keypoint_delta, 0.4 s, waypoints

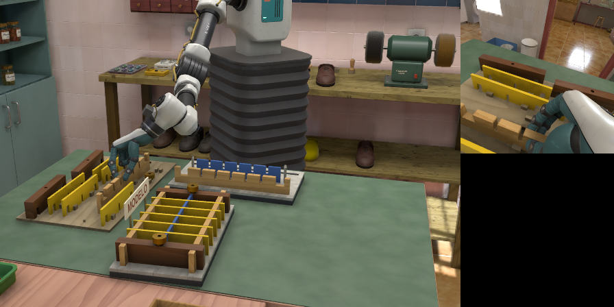R -293 582 1448, -11 90 -43, -97 0 25, 6, tips 15 37 124, 23 57 126, 6 58 125, -10 38 58, -21 41 52. Base. Camera 640, 0 34 94, 100 0 0

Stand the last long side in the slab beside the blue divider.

R501472500495499502507499499t503524490i498486494m499490495r500500500l500500500 B500500500
